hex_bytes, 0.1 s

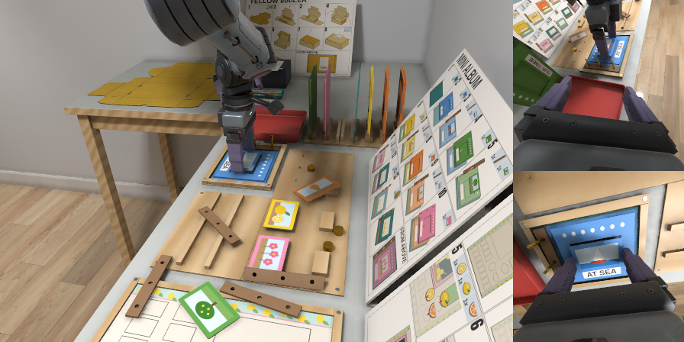R -55 435 792, 0 100 0, -24 0 -97, 85. L -60 357 1003, 23 55 -80, -91 40 2, 94. Base. Camera 463, -3 52 86, 100 5 0

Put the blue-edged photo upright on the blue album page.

8017FF80F8008008001EA800800800800800800000800800800
